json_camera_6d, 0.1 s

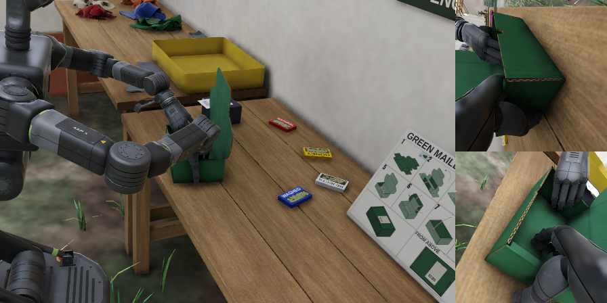R -104 69 1572, -2 89 46, -20 -46 87, 83, tips 15 0 124, 20 100 124, 5 95 124, -12 91 121, -28 92 108. L -131 -43 1757, 53 66 53, -22 -50 84, 4, tips 19 -41 124, 21 -60 123, 4 -61 124, -13 -62 120, -28 -64 109. Base. Camera 851, 9 -87 -49
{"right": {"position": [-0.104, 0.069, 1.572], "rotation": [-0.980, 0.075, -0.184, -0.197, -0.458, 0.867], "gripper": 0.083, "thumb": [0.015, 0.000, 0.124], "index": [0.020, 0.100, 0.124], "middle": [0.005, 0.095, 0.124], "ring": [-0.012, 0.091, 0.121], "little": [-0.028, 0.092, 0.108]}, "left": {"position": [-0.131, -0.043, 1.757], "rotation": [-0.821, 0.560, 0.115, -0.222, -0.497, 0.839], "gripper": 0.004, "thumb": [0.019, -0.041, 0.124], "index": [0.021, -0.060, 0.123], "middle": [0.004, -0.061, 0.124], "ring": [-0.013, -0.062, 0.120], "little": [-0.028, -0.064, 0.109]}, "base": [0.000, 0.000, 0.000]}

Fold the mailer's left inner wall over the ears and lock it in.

{"right": {"position": [-0.106, 0.084, 1.577], "rotation": [-0.980, 0.068, -0.189, -0.200, -0.415, 0.887], "gripper": 0.080, "thumb": [0.015, 0.000, 0.124], "index": [0.021, 0.095, 0.125], "middle": [0.004, 0.095, 0.125], "ring": [-0.012, 0.091, 0.121], "little": [-0.028, 0.093, 0.108]}, "left": {"position": [-0.133, -0.034, 1.759], "rotation": [-0.795, 0.588, 0.149, -0.204, -0.491, 0.847], "gripper": 0.000, "thumb": [0.020, -0.073, 0.106], "index": [0.020, -0.052, 0.120], "middle": [0.004, -0.057, 0.122], "ring": [-0.013, -0.060, 0.120], "little": [-0.027, -0.065, 0.109]}, "base": [0.000, 0.000, 0.000]}
